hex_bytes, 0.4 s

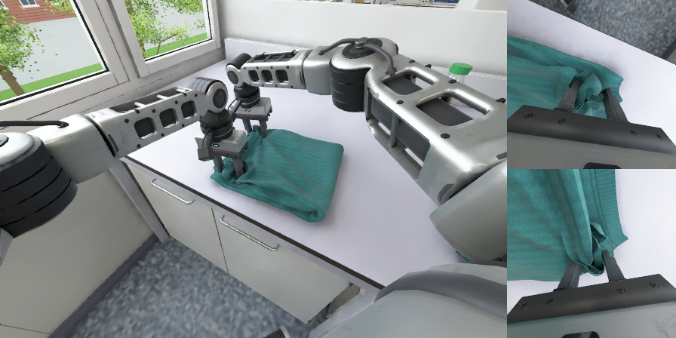R 12 374 548, 20 97 13, -91 14 38, 40. L -61 375 372, 13 99 0, -92 12 38, 44. Base. Head -24 45. Camera 393, 0 70 71, 100 0 0

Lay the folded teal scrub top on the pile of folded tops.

7FE7D87F38618097FCBB18037D37F386C80581EB63800800800800800
